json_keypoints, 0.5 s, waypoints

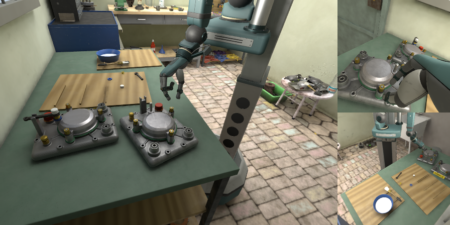R 119 444 915, -30 25 -92, 63 78 0, 11, tips 15 28 125, 15 65 125, 7 44 74. Base. Camera -133 946 1251, 38 -71 -59, -86 -50 6
{"arm": {"points": [154.9, 414.0, 1025.6, 108.8, 432.0, 915.2, 128.2, 456.0, 915.3], "thumb": [14.5, 28.5, 124.6], "index": [15.5, 64.8, 125.1], "middle": [6.6, 43.9, 74.3]}, "base": [0.0, 0.0, 0.000]}

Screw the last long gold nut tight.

{"arm": {"points": [117.9, 430.9, 1029.4, 112.9, 437.0, 908.6, 119.6, 466.9, 913.8], "thumb": [14.8, 28.6, 124.6], "index": [15.7, 65.0, 125.5], "middle": [6.6, 44.2, 73.1]}, "base": [0.1, 0.0, -0.001]}
